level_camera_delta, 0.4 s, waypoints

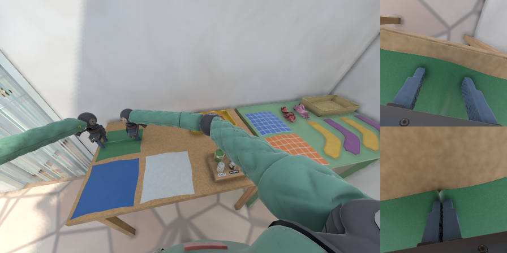R -369 681 608, 1 100 0, 21 0 -98, 2. L -587 677 564, 0 100 1, -20 -1 98, 54. Base. Head -12 42. Camera 695, 0 68 74, 100 -1 0

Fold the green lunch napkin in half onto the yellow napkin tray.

R500503500500500500498 L501505500499500501494 B500500500
